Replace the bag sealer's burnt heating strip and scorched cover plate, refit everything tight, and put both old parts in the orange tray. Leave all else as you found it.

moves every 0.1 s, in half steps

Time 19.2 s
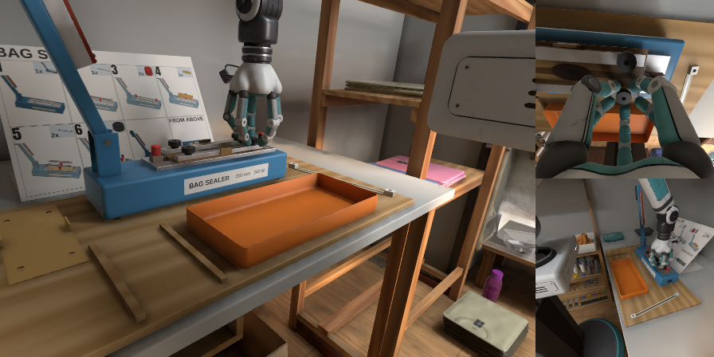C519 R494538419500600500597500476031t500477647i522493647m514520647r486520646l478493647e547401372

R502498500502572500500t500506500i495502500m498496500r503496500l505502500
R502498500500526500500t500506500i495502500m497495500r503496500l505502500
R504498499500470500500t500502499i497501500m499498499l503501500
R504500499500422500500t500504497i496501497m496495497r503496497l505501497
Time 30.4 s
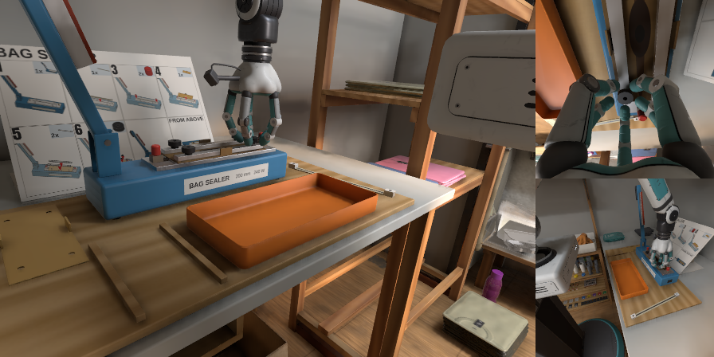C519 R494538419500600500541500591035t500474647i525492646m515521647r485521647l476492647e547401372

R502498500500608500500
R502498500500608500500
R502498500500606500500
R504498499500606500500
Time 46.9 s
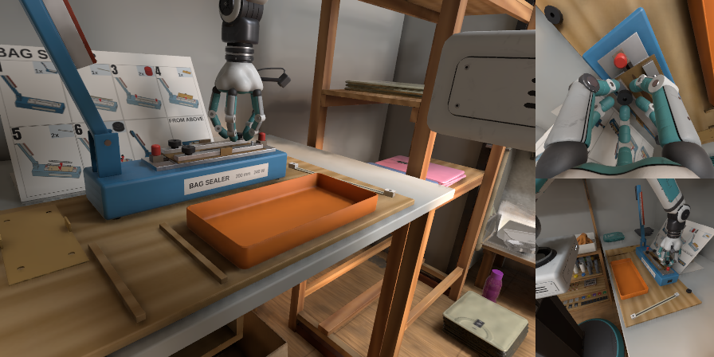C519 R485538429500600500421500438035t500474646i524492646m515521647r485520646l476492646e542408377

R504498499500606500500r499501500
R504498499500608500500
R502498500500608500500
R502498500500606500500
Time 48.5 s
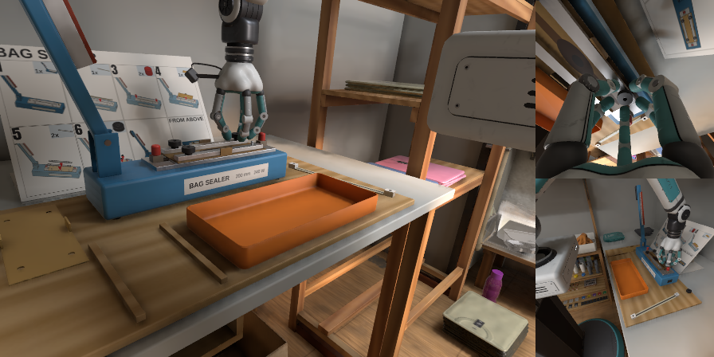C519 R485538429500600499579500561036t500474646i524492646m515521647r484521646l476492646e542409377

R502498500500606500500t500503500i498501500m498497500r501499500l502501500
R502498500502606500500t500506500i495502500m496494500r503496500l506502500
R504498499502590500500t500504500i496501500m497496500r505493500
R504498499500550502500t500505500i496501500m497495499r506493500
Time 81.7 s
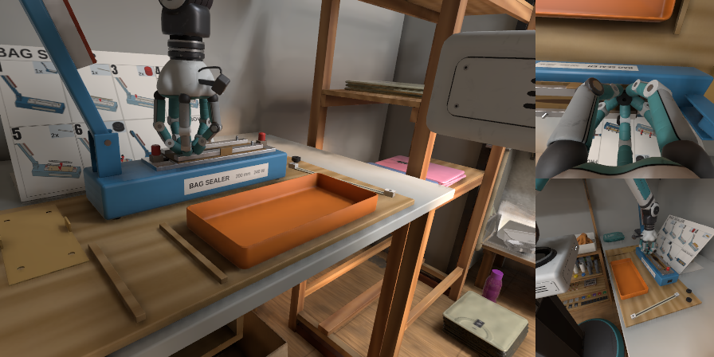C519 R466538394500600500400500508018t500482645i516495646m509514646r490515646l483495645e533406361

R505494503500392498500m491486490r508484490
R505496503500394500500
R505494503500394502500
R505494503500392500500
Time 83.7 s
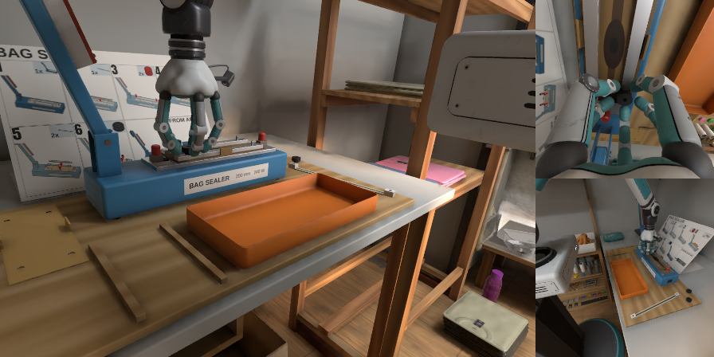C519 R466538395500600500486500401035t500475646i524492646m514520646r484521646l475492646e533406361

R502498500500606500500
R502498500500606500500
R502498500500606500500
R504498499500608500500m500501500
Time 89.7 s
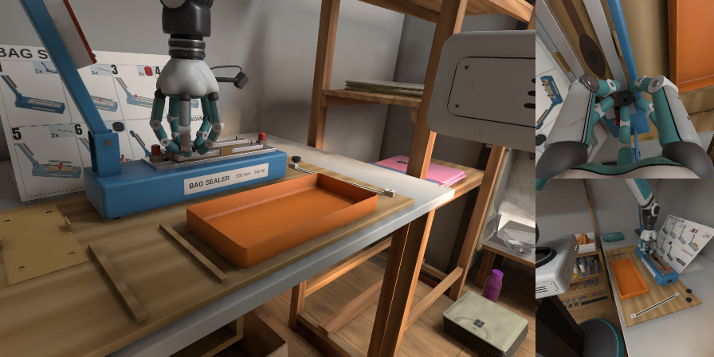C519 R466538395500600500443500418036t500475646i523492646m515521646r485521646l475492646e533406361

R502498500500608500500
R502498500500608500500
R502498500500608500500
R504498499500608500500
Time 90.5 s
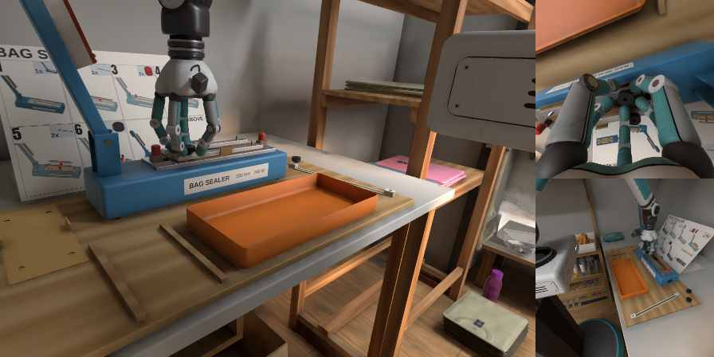C519 R466538395501600500419500559036t500474647i524492646m515521646r484521647l476492647e533406361

R504496499500608500500
R504498499500608502500
R502498500500608502500
R502498501500608500500
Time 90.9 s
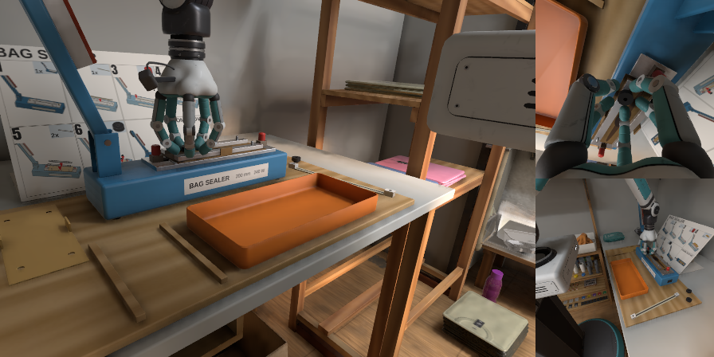C519 R466538395500600500486500599036t500474647i524492646m515521646r484521647l476492647e533406361

R502498501500608500500
R502498500500608500500
R504498499500608500500
R504498499500608500500
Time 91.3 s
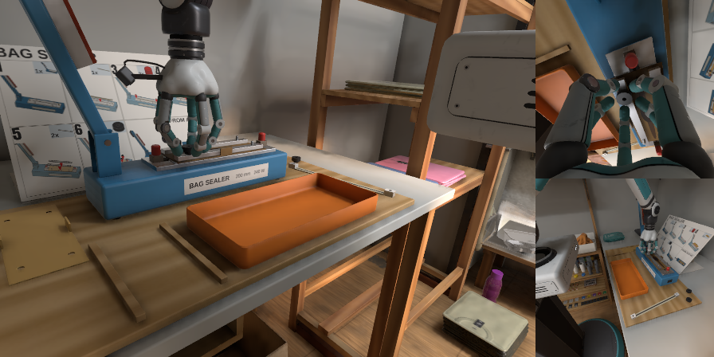C519 R466538395500600500561500579036t500474647i524492646m515521646r484521647l476492647e533406361

R504498499500608500500
R502498500500606500500t500502500m500499500r501499500l502500500
R502498500502606500500t500505500i496501500m498496500r503496500l505501500
R502498500502604500500t500505500i493502500m495494500r505494500
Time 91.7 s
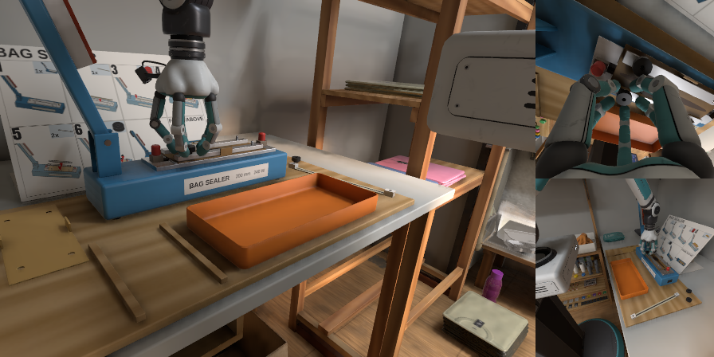C519 R466538395500600500599500512034t500476647i524493646m515520646r485520647l477492647e533406361

R504496499500572500500t500505500i496501500m497497500r503496500l505502500
Rt500505500i496501500m497496500r503496500l505502500
R502498500500470502500t500503500l503501500
R502498500500422502500t500503498i495501498m497496498r503496498l506502497
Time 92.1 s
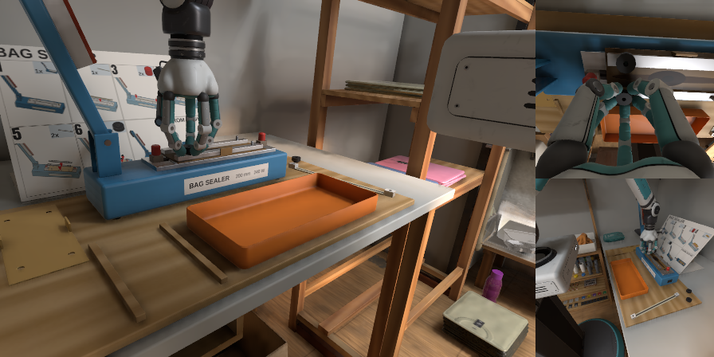C519 R466538395500600500599500490022t500481647i518494646m511516647r489515647l481494648e533406361

R504498501500398500500t500506496i492503495m495493495r506492495l510503494
R504498501500392500500t500507495i490503494m494492494r507491493l510504493
R504496501500392500500t500508496i489504494m494492495r508491493l511505493
R504496499500392500500t500508496i488504494m494492495r509491493l512505493
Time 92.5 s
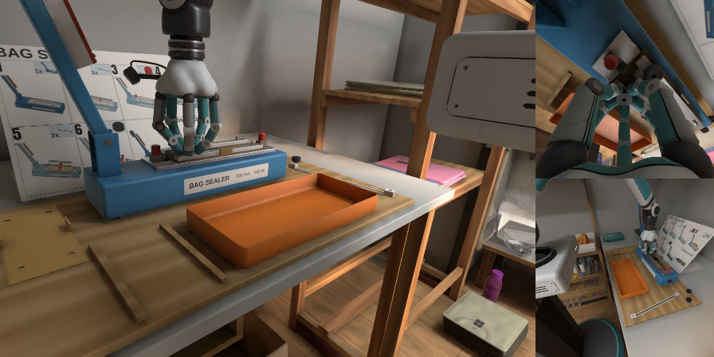C519 R466538395500600500579500562019t500482646i517494645m510513645r489513645l483494646e533406361

R504496499500392500500t500509495i487504493m493492494
R504496499500392500500
R504496501500392500500
R504496501500392500500l512504493
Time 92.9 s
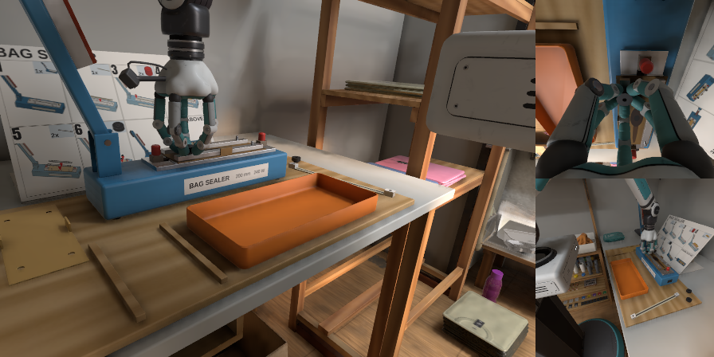C519 R466538395500600500511500599018t500482645i517495645m510513645r490514645l483494646e533406361

R504496501500392500500
R504496501500392500500
R504496501500392500500
R504496501500392500500
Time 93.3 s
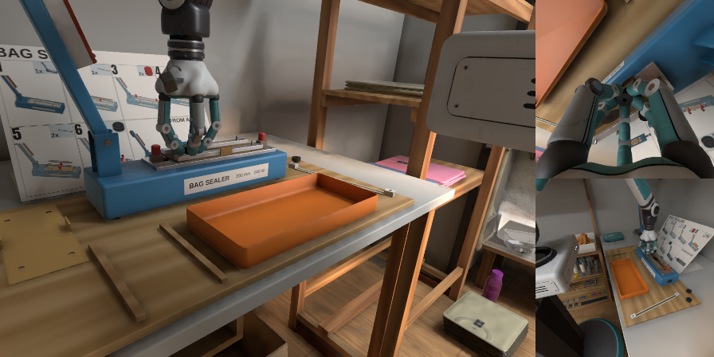C519 R466538395500600500437500577018t500482645i518495645m510514645r490514645l484495645e533406361

R504496501500392500500t500508496i486503492m493491494
R504496501500392500500
R504496501500392498500
R504496501500392498500
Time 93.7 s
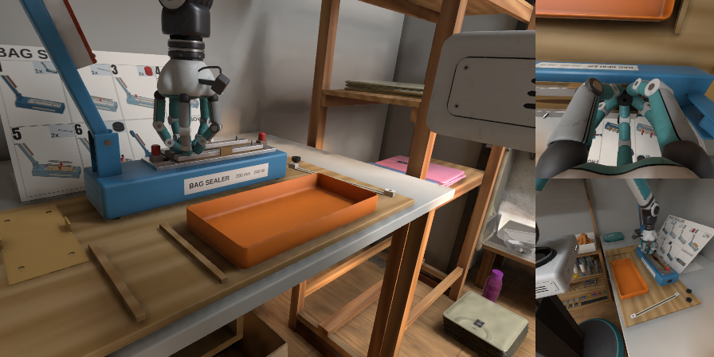C519 R466538395500600500400500509019t500483645i517495645m511514645r490514646l483495645e533406361

R504496501500392500500
R504496501500392500500
R504496501500392500500
R504496501500392500500
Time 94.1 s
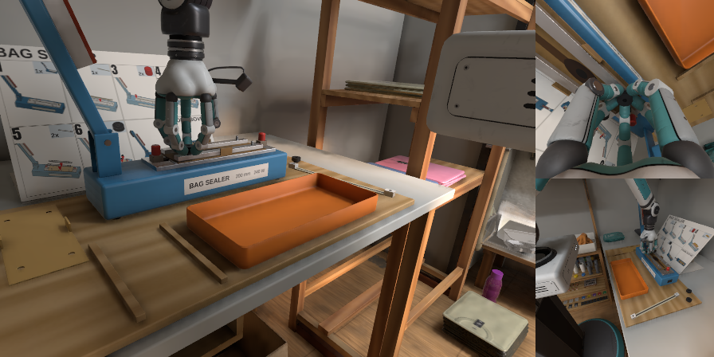C519 R466538394500600500424500435019t500483645i517495645m510514645r490514646l483495645e533406361

R504494501500392500500r509490493l512502494
R504494501500392500500
R504496501500392500500i487503493m493491494
R504496501500392502500t500503498i494501497m497496497r505495497l506501497
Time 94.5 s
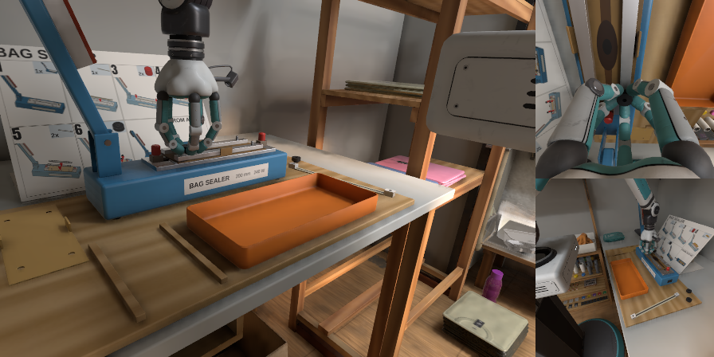C519 R466538394500600500493500400019t500483645i517495645m510514645r489514646l483495646e533406361

R504496501500392502500t500500499i501500500m501500500r501500500l500501500
R504496501500414500500t500499500r500501500l499500500
R504496501500458500500m501501500
Rt500499500i501499500r500501499l500500499
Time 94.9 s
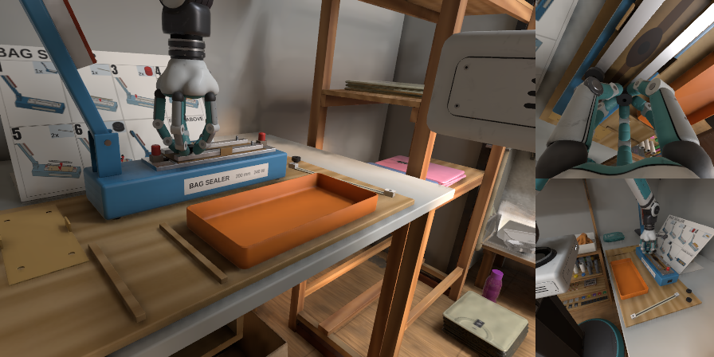C519 R466538395500600500550500413022t500481646i518495645m511515645r488515646l481494646e533406361

R504496501500500500500t500499500m501501500r500501499l499500499
Rt500495500i505498500m503504500r498504499l496499499
R502498500t500495501i505498501m503504501r498505500l494498500
Rt500495501m503504501r498505500
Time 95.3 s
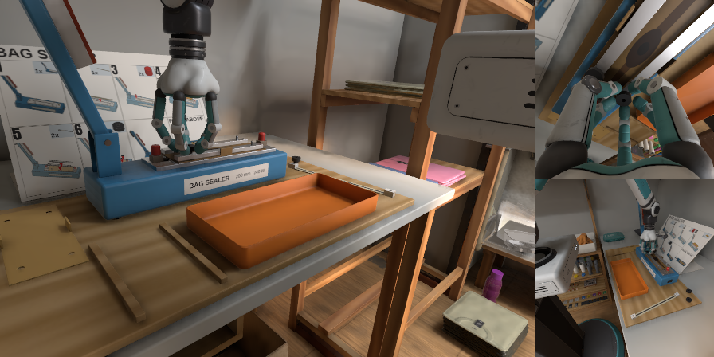C519 R466538395500600500550500413029t500477646i522493645m513518645r486518645l478493646e533406361

R502498500500524500500i503499501m502503501r499503501l497499501
R502498500500566500500r499501501
R502498500500596500500t500499500
R502498500500606500500
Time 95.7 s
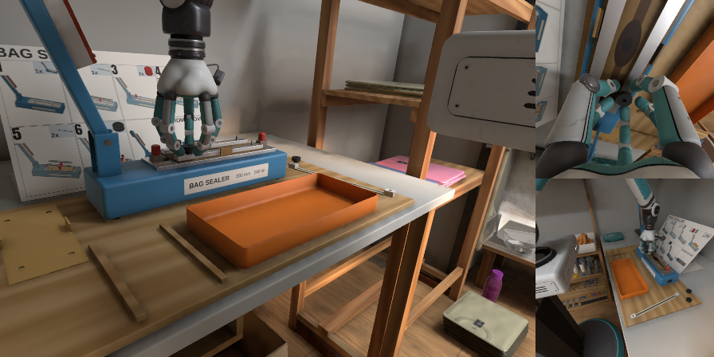C519 R466538395500600500511500401035t500475646i524492646m515520646r485521647l475492646e533406361

R504498499500608500500
R504498499502608500500
R502496500502608500500
R502496500500608500500
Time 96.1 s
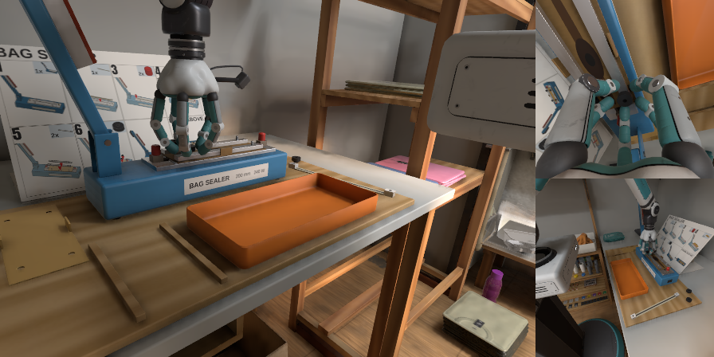C519 R466538395500600500437501423036t500474646i524492646m515521646r484521647l475492647e533406361

R502498500500608500500
R502498501500608500500
R502498500500608502500
R504498499500608502500
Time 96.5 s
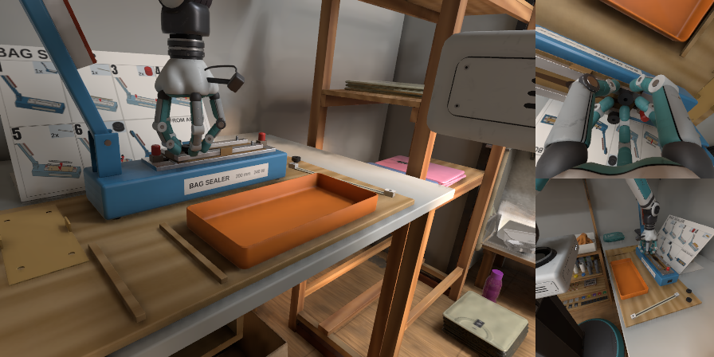C519 R466538395500600500400500491036t500474646i524492646m515521646r484521647l475492647e533406361

R504498499500608500500
R504498499500608500500
R502498500500608500500
R502496500500608500500
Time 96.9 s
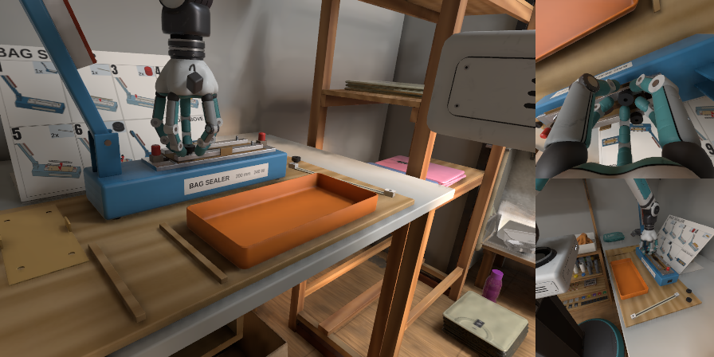C519 R466538395500600500424500565036t500474646i524492646m515521646r484521647l475492647e533406361

R502498501500608500500
R504498501500608500500
R504498499500608500500
R502498500500608502500
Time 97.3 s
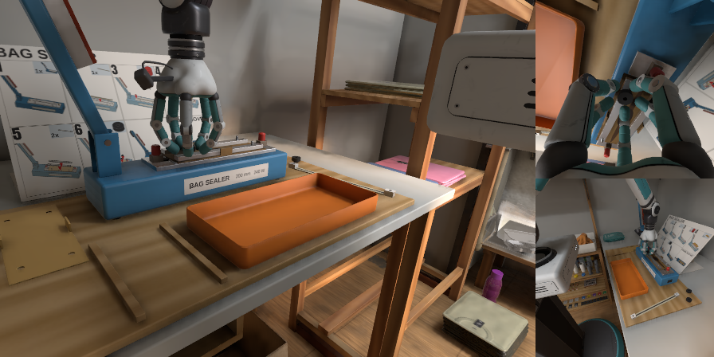C519 R466538395501600500494500600036t500474646i524492646m515521646r484521647l475492647e533406361

R502498500500608502500
R504496499500608500500
R504496499500608500500
R502498500500606500500t500503500i497501500m499498500r502497500l503501500
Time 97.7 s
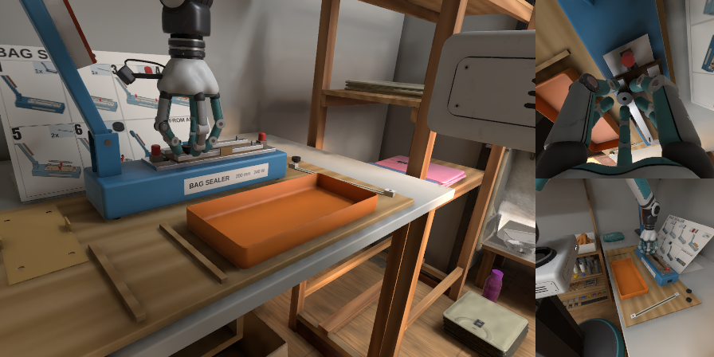C519 R466538395500600500567500574036t500474646i524492646m515521646r484521647l475492647e533406361

R502498500500606500500t500506500i494502500m497495500r504494500l506502500
R502498500500592500500t500505500i496501500m498496500r503496500l509503500
R504498499500552500500t500505500i495502500m497496500r503495500l505501500
R504498501500498500500t500505500i495502500m497496500r503496500l505501500
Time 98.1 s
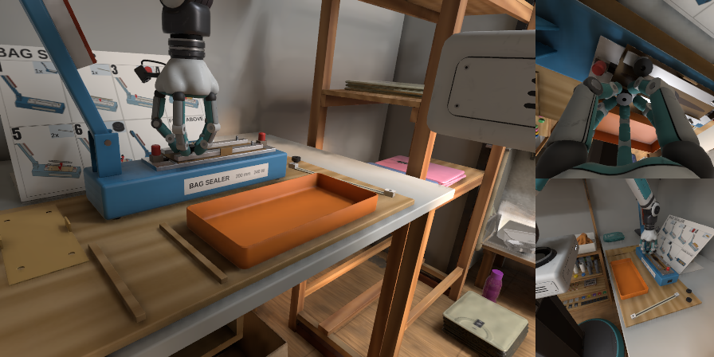C519 R466538395500600499598500522025t500480646i520494647m513517646r488517647l481494647e533406361

R502498501500444500500l501500500
R502498501500408500500t500502499i497501498m498498499r502497498l505502498
R504498499500394500500t500505497i493501496m496495496r505494495l510504494
R504498499500392502500t500507495i490502494m494492494r507491493l514506492
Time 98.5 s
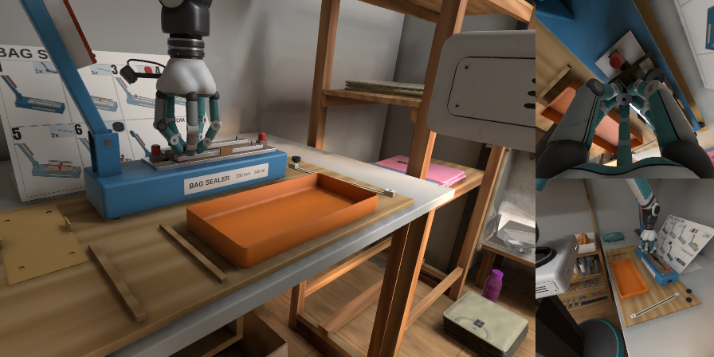C519 R466538395500600500571500571020t500481647i517495646m510514646r489514646l482494647e533406361

R504498499500390502500t500508495i489502494m494492494r507491494l514506492
R504496499500390500500t500509495i487503492m493491493r508490493l515506491
R504496499500392500500i487502492
R504496501500392500500
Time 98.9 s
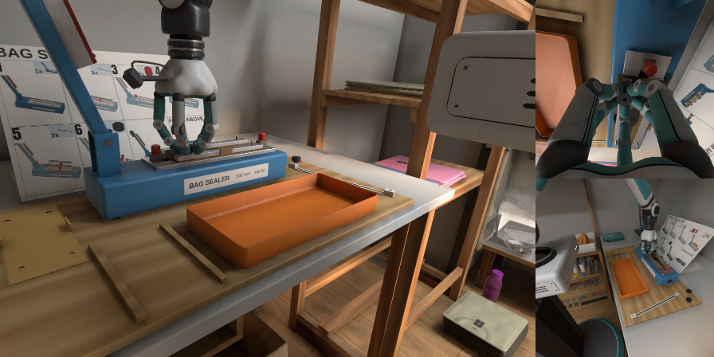C519 R466538395500600500498500600018t500482646i517496646m511513645r490513646l483495646e533406361

R504496501500392500500l515504492
R504496499500392500500
R504496499500392500500
R504496499500392500500
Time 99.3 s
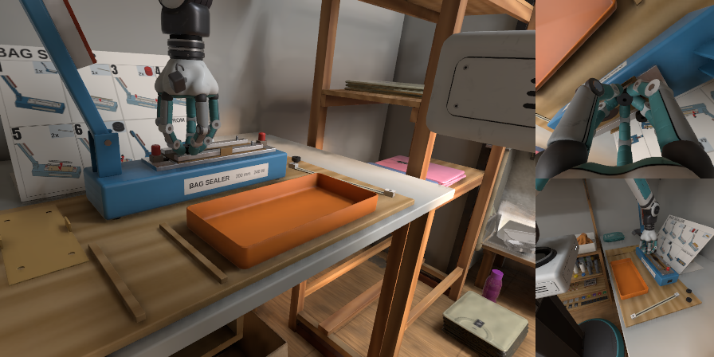C519 R466538395500600500427500569018t500482646i517495645m511514645r491514645l483495646e533406361

R504496501500392500500
R504496501500392500500
R504496501500392500500
R504496501500392500500
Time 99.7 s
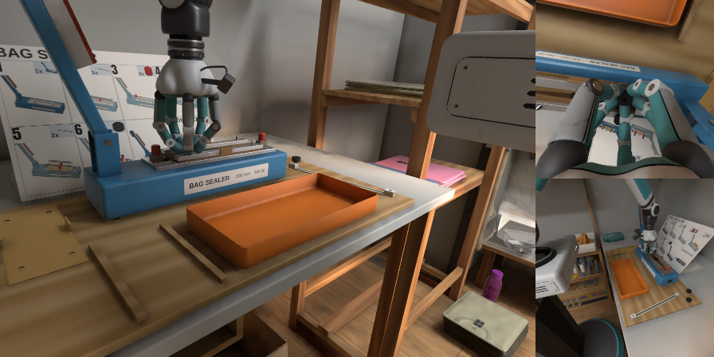C519 R466538395500600500400500496018t500483646i517496645m511514645r491514645l483495646e533406361

R504496501500392500500i486501493m491492494r506490494
R504496501500392500500
R504496501500392500500
R504496501500392500500
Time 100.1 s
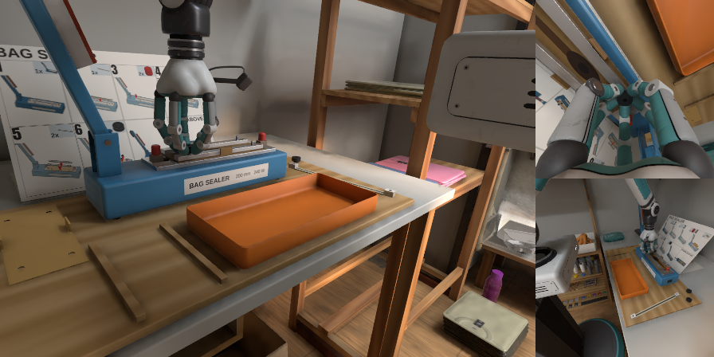C519 R466538394500600500433500426019t500483645i517496645m510514645r490514646l483495646e533406361

R504496501500392500500
R504496501500392500500
R504496501500392500500t500506497i491500496m495494496r505493496l510503495
R504496501500392500500t500501499i498500499m499499499r501498499l503501499
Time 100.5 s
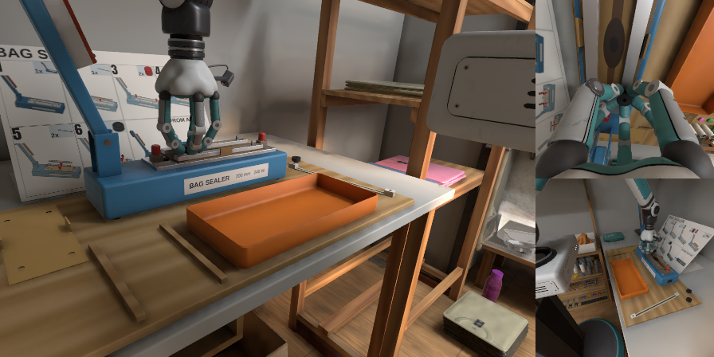C519 R466538394500600500506500400019t500483646i517496645m510514645r489514646l483495646e533406361

R504496501500402500500t500499500i501500500m501500500r500501500l500500499
R504496501500442500500m501501500l500500499
R504496501500490500500t500499500i501499500r500501500l500500499
R502498501500546500500i501499500m501501500l500500499
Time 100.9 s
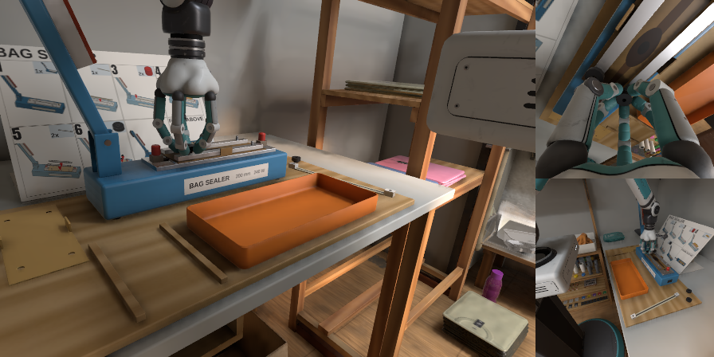C519 R466538395500600500547500412022t500481646i518496646m511515645r488515647l480494647e533406361

R502498500500588500500t500496500i504498500m502503500r499503499l498499500
R502498500500606500500t500495500i505498500m504505500r497505499l495497499
R502496500502608500500t500495500i505498501m504505501r496506499l494497500
R502498500502608500500i504498501m503503501r497504500l496498500
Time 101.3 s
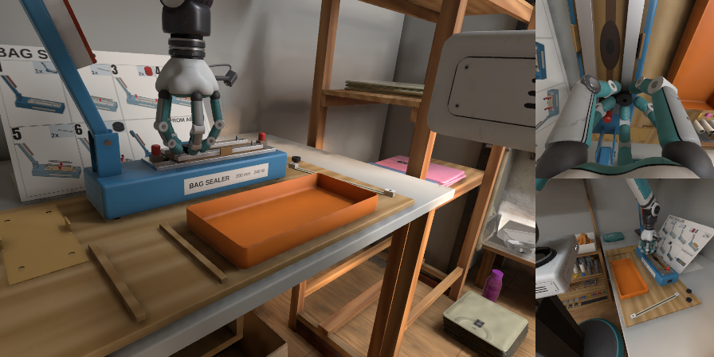C519 R466538395500600500479500402032t500476646i522494646m514519645r486519646l477493646e533406361

R502498500500608500500t500498501r499502501
R504498499500608500500r500500501
R504496499500608500500
R502498500500608502500
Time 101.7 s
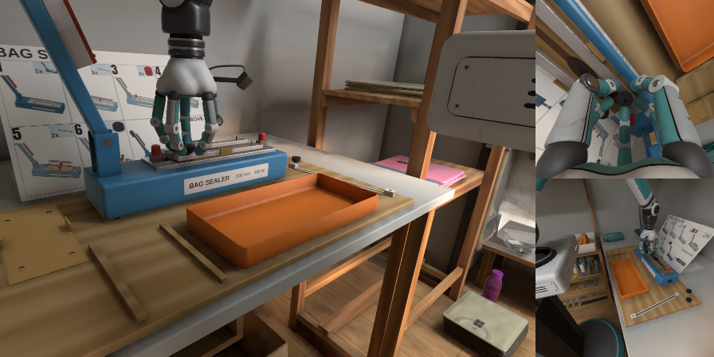C519 R466538395500600500415500447036t500474647i525493646m515520646r485521646l475492646e533406361

R502498500500608502500
R504498499500608500500
R504498499500608500500
R502498501500608500500
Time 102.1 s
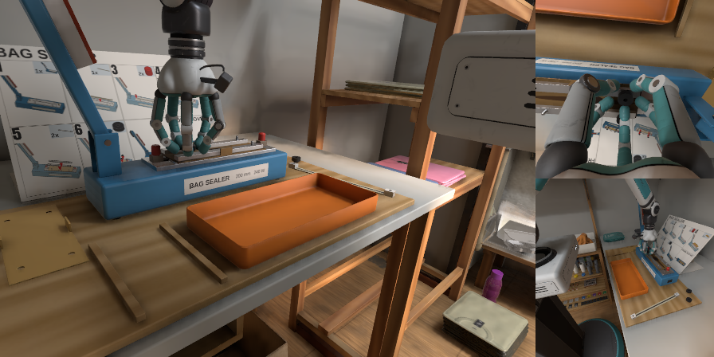C519 R466538395500600500403500524035t500474647i525493646m515520646r485521646l475492646e533406361

R502498501500606500500
R502498500500608500500
R504498499500608500500
R504496499500608500500
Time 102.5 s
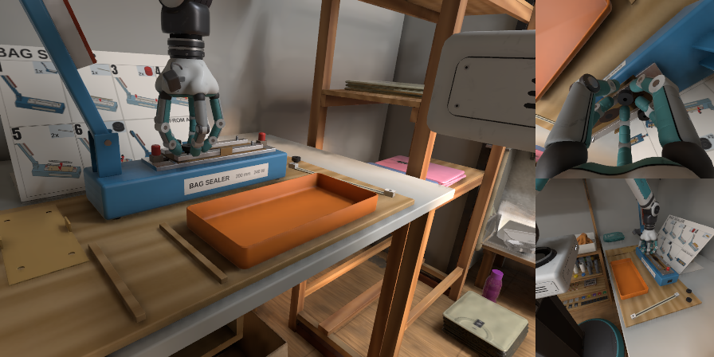C519 R466538395501600500449500586035t500474647i525493646m515520646r485521646l475492646e533406361

R502496500500608500500
R502498500500608502500
R504498499500608500500
R504498501500608500500
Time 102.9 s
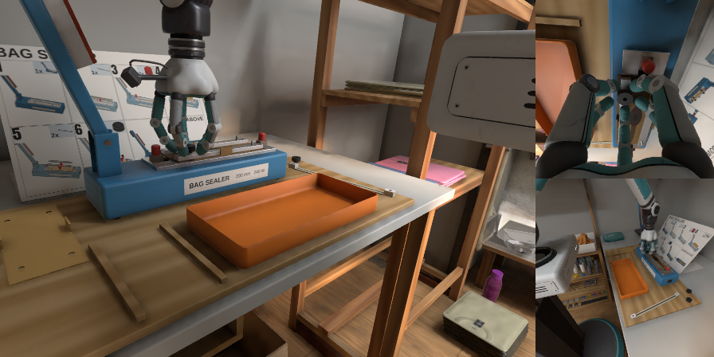C519 R466538395500600500526500597035t500474647i525493646m515520646r485521646l475492646e533406361

R502498501500608500500
R502498500500608500500
R502498500500608500500
R504498499502606500500t500502500i499500500m500500501r501499500
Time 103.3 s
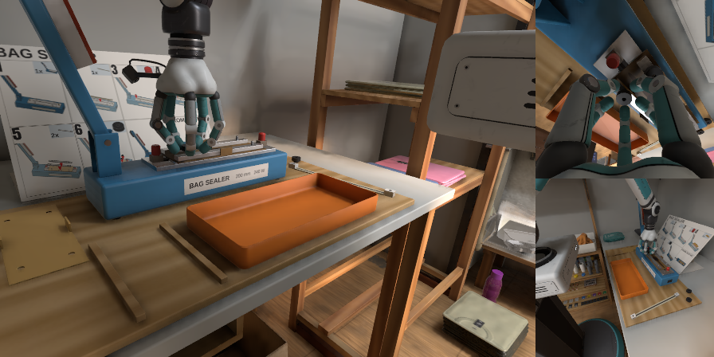C519 R466538395500600499587500549035t500474647i525493646m515520646r485521646l475492646e533406361

R504498499502606500500t500505500i496501500m497497501r503496500l503501501
R502496500500606502500t500506499i492502500m495494500r505494500l507502500
R502496500500574502500t500506500i495501500m496496500r503496500l509503500
R502498500500530500500t500505500i495501500m496495500r503496500l505502500
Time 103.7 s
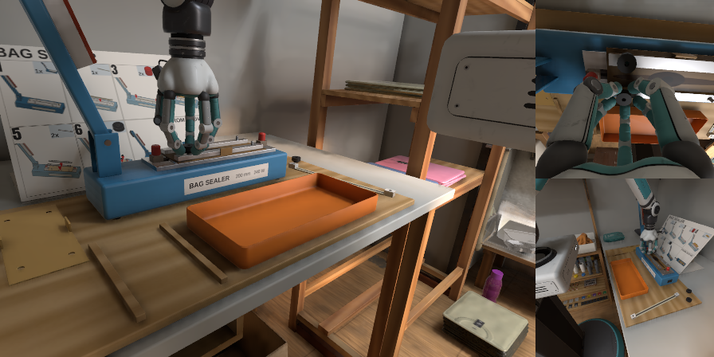C519 R466538395500600500598500482024t500480646i519494647m512517647r488517647l480493647e534406361

Rt500504500i496501500r502496500l505502500
Rt500502498i496502497m497496497r503496497l504501497
R504498501500496500500t500505496i492503495m495493494r505492494l509502494
R504498501500464500500t500506496i490503494m494492494r506491494l510503494
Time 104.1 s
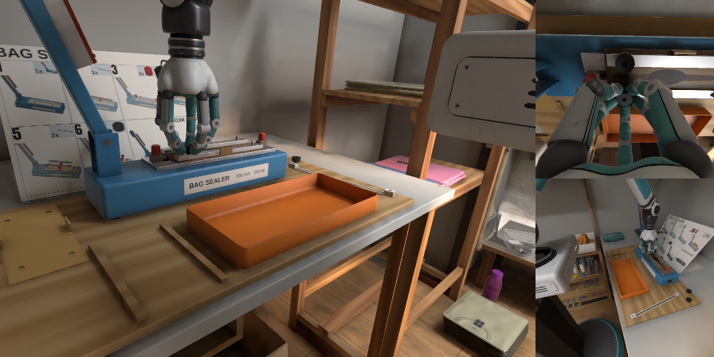C519 R466538395500600500598500480020t500482646i517494646m510514646r489515646l482494646e533406361

R504498499500422500500i491503496m495493496l509503495
R504496499500400500500l509503495
R504496499500394500500t500507496i490503494m495492495r507491494l511504494
R504496499500392500500t500509495i488504493m494491494r508490493l512504493
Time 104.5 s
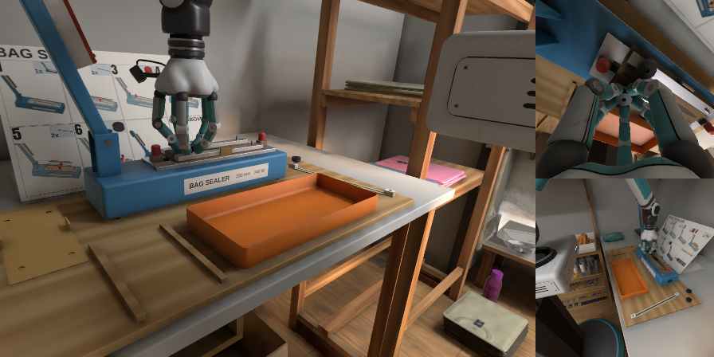C519 R466538395500600500590500544019t500482646i517494646m509513646r489514646l483494646e533406361

R504496499500392500500i487504493l513505493
R504496499498394500500
R504496499498394500500
R504496501500392500500r508489493l512504493
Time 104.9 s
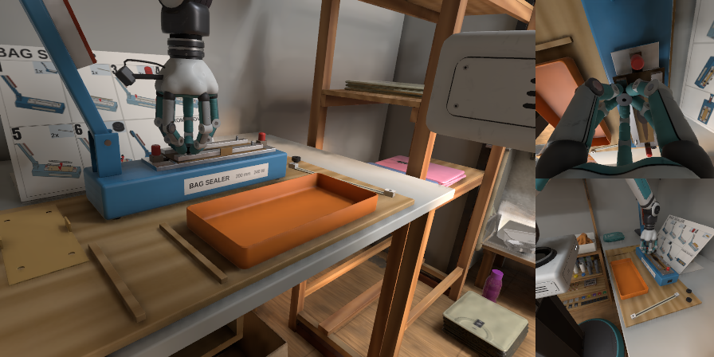C519 R466538395500600500532500595019t500482645i517494646m510513646r490514646l483494645e533406361

R504496501500392500500
R504496499500394500500
R506496501500394500500
R506496501500392500500
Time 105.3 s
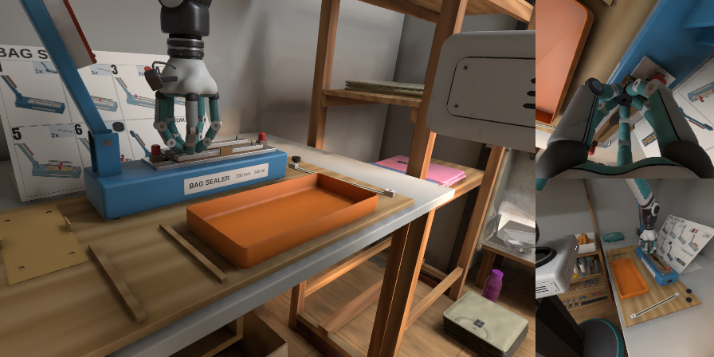C519 R466538395500600500455500589019t500482645i517494646m510513646r490514646l483494645e533406361

R504496501500392500500i486503492l512503493
R504496501500394500500
R504496501500394500500
R504496501500392500500
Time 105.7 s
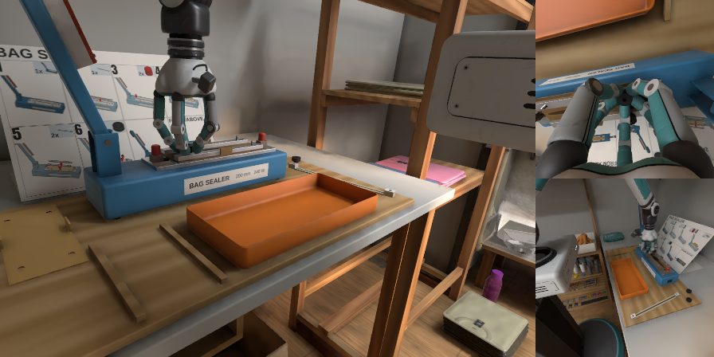C519 R466538394500600500405500531019t500482645i517494646m510513646r490514646l483494645e533406361

R504496501500392500500
R504496501500394500500
R504496501500394500500
R504496501500394500500
